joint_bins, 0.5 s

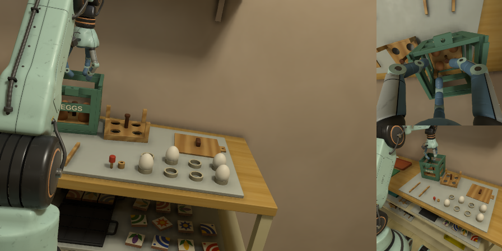R joints -3 26 63 0 81 -49, 562 33 210, 1 0 -100, 61 79 1, 47, tips 0 -32 147, 27 15 146, -27 16 147. Torso joints 209. Base. Camera -518 -192 488, 93 -13 -35, -7 -98 18

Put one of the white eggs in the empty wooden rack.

164 83 203 137 98 75 93 128 128 128 128 128 128 128 128 128 128 128 128 128
